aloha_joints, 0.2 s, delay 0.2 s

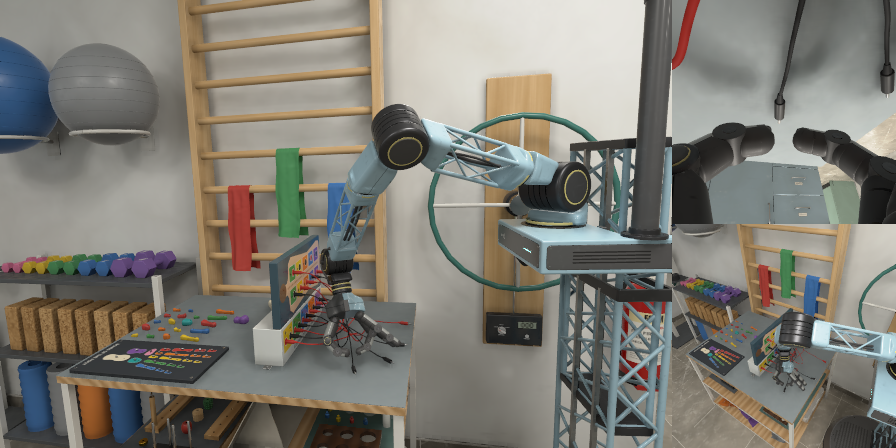R joints -30 70 -42 106 -100 -65 -73, 621 78 846, -18 39 -90, -97 -20 10, 15, tips 0 -21 158, 30 125 157, 0 18 160, -30 125 157. Torso joints 664. Camera 542 1211 1394, 10 -98 -15, -99 -10 -4
[-0.530, 1.224, -0.735, 1.857, -1.742, -1.140, -1.282, 0.10, 0.000, -0.021, 0.158, 0.030, 0.125, 0.157, 0.000, 0.018, 0.160, -0.030, 0.125, 0.157, 0.664]

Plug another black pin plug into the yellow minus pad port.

[-0.504, 1.278, -0.696, 1.821, -1.706, -1.120, -1.303, 0.10, 0.000, -0.020, 0.158, 0.030, 0.125, 0.157, 0.000, 0.018, 0.161, -0.030, 0.124, 0.157, 0.664]
